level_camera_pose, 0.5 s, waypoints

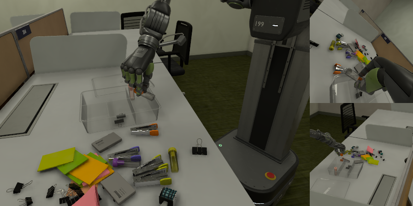R -51 275 566, -6 100 -7, -51 -9 -85, 7, tips 16 35 114, 19 66 113, 6 50 65, -12 47 59, -26 45 54. Camera 381, -2 49 87, 100 3 0
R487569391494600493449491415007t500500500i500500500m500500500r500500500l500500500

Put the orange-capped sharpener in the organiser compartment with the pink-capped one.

R482571410490599490480488403000t501507498i501495499r500500499
